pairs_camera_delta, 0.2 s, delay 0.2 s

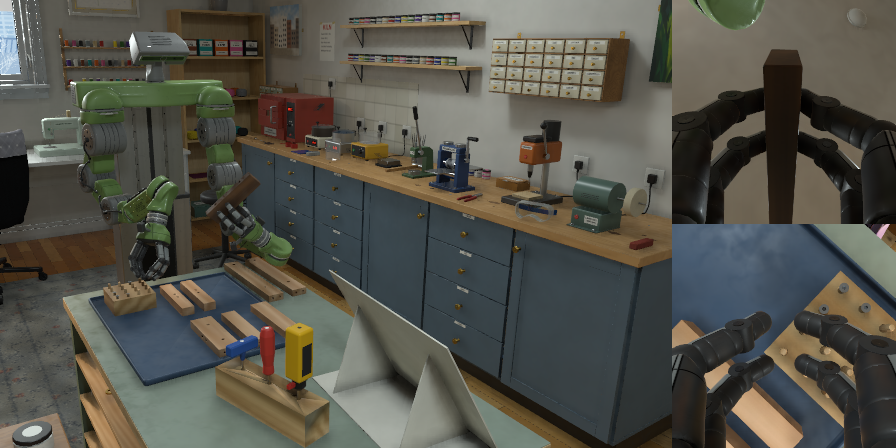R -548 146 1764, -12 97 -23, -98 -7 19, 15, tips 19 -16 147, 18 15 147, -18 16 147, -18 -16 147. L -337 -48 1835, -59 -55 -58, 32 50 -80, 12, tips 19 13 145, 18 -15 145, -18 -15 145, -18 13 145. Base. Camera 747, 2 -96 -28

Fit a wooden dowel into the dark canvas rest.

R: position x=-1 y=+19 z=-2 grip=+1 thumb thumb_x=+0 thumb_y=+0 thumb_z=+0 index index_x=+0 index_y=+0 index_z=+0 middle middle_x=+0 middle_y=+0 middle_z=+0 ring ring_x=+0 ring_y=+0 ring_z=+0 | L: position x=+0 y=+0 z=+0 grip=-12 thumb thumb_x=+0 thumb_y=-42 thumb_z=-31 index index_x=+0 index_y=+55 index_z=-54 middle middle_x=+0 middle_y=+57 middle_z=-56 ring ring_x=+0 ring_y=-54 ring_z=-52 | base forward=+0 left=+0 turn_left=+0.0
